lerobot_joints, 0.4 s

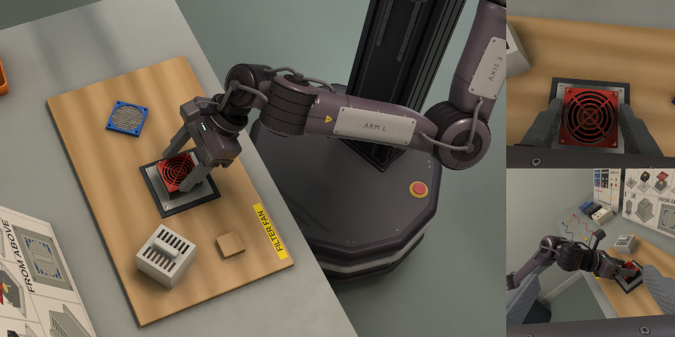R joints -22 51 59 141 -68 29 -78, 383 -221 342, 53 79 -31, 67 -62 -41, 110. L joints 36 16 -44 95 -56 -64 -97, 565 -14 61, 55 -22 -80, -37 -93 0, 59. Torso joints 720. Base. Camera 1061 514 1276, -41 -31 -86, -69 72 7
{"right_j1.pos": -22.4, "right_j2.pos": 50.7, "right_j3.pos": 58.8, "right_j4.pos": 140.7, "right_j5.pos": -68.0, "right_j6.pos": 28.7, "right_j7.pos": -78.3, "right_grip.pos": 100, "left_j1.pos": 35.7, "left_j2.pos": 16.4, "left_j3.pos": -44.0, "left_j4.pos": 95.3, "left_j5.pos": -56.0, "left_j6.pos": -64.2, "left_j7.pos": -96.9, "left_grip.pos": 54, "t1.pos": 720.2, "forward.pos": 0.0, "left.pos": 0.0, "turn_left.pos": 0.0}

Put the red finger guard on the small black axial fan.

{"right_j1.pos": -22.4, "right_j2.pos": 50.7, "right_j3.pos": 58.8, "right_j4.pos": 140.7, "right_j5.pos": -68.0, "right_j6.pos": 28.7, "right_j7.pos": -78.3, "right_grip.pos": 100, "left_j1.pos": 35.7, "left_j2.pos": 16.6, "left_j3.pos": -44.3, "left_j4.pos": 95.3, "left_j5.pos": -55.6, "left_j6.pos": -64.0, "left_j7.pos": -97.1, "left_grip.pos": 71, "t1.pos": 720.2, "forward.pos": 0.0, "left.pos": 0.0, "turn_left.pos": 0.0}
